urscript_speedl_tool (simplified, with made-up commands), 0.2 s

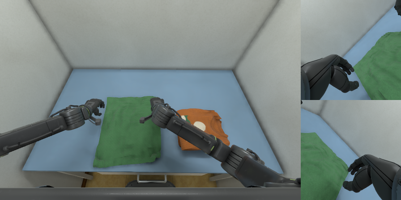R 17 586 360, -2 98 19, -13 -19 97, 26, tips 12 20 105, 18 59 105, 4 59 106, -10 60 103, -24 61 92. L -251 585 352, 3 98 20, -13 20 -97, 26, tips 12 -20 104, 18 -59 106, 4 -59 106, -10 -60 102, -23 -61 91. Base. Head 0 54. Camera 1498, 0 82 58, 100 0 0

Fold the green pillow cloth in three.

right: speedl(in_tool([-0.019, 0.180, 0.061, 0.15, -0.04, 0.16]), a=5)
right: rq_move(171)
right: set_thumb([0.000, 0.000, 0.000])
right: set_index([0.000, 0.000, 0.000])
right: set_middle([0.000, 0.000, 0.000])
right: set_ring([0.000, 0.000, 0.000])
right: set_little([0.000, 0.000, 0.000])
left: speedl(in_tool([-0.010, -0.182, 0.066, -0.14, -0.01, -0.15]), a=5)
left: rq_move(172)
left: set_thumb([0.000, 0.000, 0.000])
left: set_index([0.000, 0.000, 0.000])
left: set_middle([0.000, 0.000, 0.000])
left: set_ring([0.000, 0.000, 0.000])
left: set_little([0.000, 0.000, 0.000])
set_base([0.000, 0.000, 0.00])
set_head([0.00, 0.00])
